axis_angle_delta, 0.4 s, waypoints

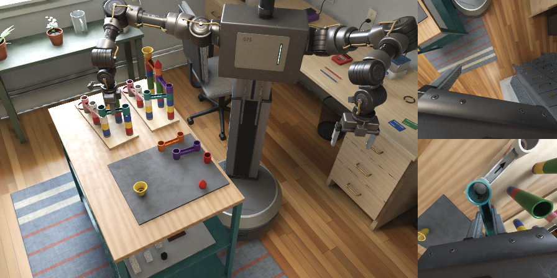R 223 -645 178, 0 0 -100, -97 -23 0, 21. L 539 329 419, 1 0 -100, 0 100 0, 110. Base. Camera 1524 -93 1368, -70 -6 -71, -11 99 3

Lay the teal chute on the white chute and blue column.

right position: -0.1 0.0 -0.6; rotation: -0.58 0.78 -0.21 0.1; gripper: 0.0
left position: 0.0 0.0 0.0; rotation: 1.00 0.04 0.00 0.1
base: 0.0 0.0 0.0
